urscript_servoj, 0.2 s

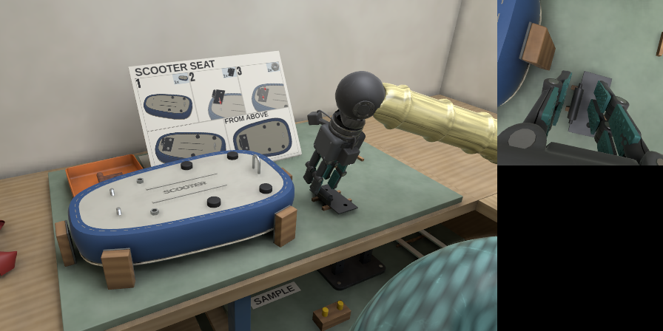R joints 143 97 59 139 -96 -100 -116, 481 -474 82, 33 -13 -94, -40 -92 -1, 36. Torso joints 429. Camera 113 211 521, 57 -67 -47, -76 -65 0
servoj([2.4889, 1.6965, 1.0369, 2.4275, -1.6834, -1.7431, -2.0171])
rq_move(173)
set_torso([0.429])

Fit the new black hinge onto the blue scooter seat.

servoj([2.4725, 1.7111, 1.0200, 2.4383, -1.7152, -1.7218, -2.0181])
